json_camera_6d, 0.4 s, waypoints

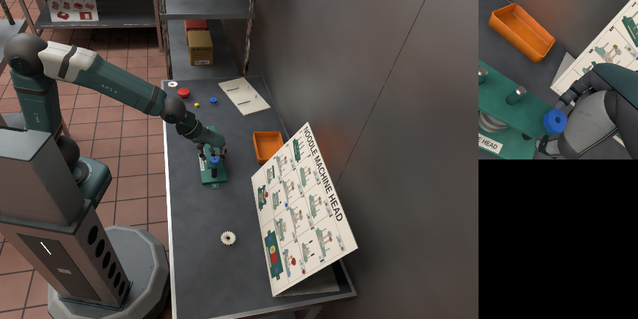R -90 -7 1056, -7 68 73, 100 2 8, 25, tips 15 19 124, 15 75 126, 6 43 74. Base. Camera 883, 7 -68 -73
{"arm": {"position": [-0.090, -0.007, 1.056], "rotation": [-0.035, -0.737, 0.675, 0.997, 0.024, 0.078], "gripper": 0.025, "thumb": [0.015, 0.019, 0.124], "index": [0.015, 0.075, 0.126], "middle": [0.006, 0.043, 0.074]}, "base": [0.000, 0.000, 0.000]}

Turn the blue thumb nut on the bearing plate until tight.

{"arm": {"position": [-0.098, 0.006, 1.043], "rotation": [0.002, -0.738, 0.675, 0.998, 0.047, 0.048], "gripper": 0.024, "thumb": [0.016, 0.019, 0.124], "index": [0.015, 0.074, 0.125], "middle": [0.006, 0.044, 0.074]}, "base": [0.000, 0.000, 0.000]}
